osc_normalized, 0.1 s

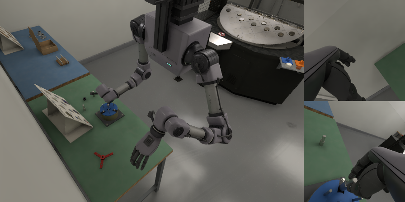R 251 -366 136, -2 -1 -100, -71 -71 2, 7, tips 15 33 124, 21 55 125, 5 54 125, -12 43 56, -28 41 51. L 440 270 409, 0 0 -100, -100 0 0, 96, tips 15 12 123, 26 -105 124, 5 -106 125, -16 -106 122, -40 -102 103. Base. Camera 722 572 1193, -49 -48 -72, -74 68 5

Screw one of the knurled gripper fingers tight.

[0.000, 0.000, 0.000, 0.000, -0.001, 0.007, 1.00, -0.004, -0.022, 0.006, 0.000, 0.014, 0.008, 0.000, 0.010, 0.007, 0.000, 0.000, 0.000, 0.000, 0.000, 0.000, 0.000, 0.000, 0.000, 0.000, 0.000, 0.000, -1.00, 0.000, 0.000, 0.000, 0.000, 0.000, 0.000, 0.000, 0.000, 0.000, 0.000, 0.000, 0.000, 0.000, 0.000, 0.000, 0.000, 0.000, 0.000]
